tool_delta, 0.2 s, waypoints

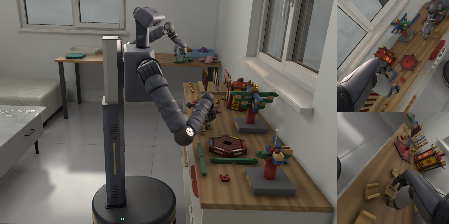R 252 673 1592, 20 98 -2, 8 0 100, 24, tips 15 19 125, 15 72 125, 6 44 74, -10 40 66, -22 39 59. L 93 363 2036, 0 100 0, -91 0 42, 21, tips 15 -22 124, 15 -72 125, 7 -44 74, -10 -40 66, -22 -39 59. Base. Camera 694, 1 35 94, 100 -3 0

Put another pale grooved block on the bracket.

R501500502500500500494t500504500i500495500m500500500r500500500l500500500 L500500500500500500499t500501500i500500500m500500500r500500500l500500500
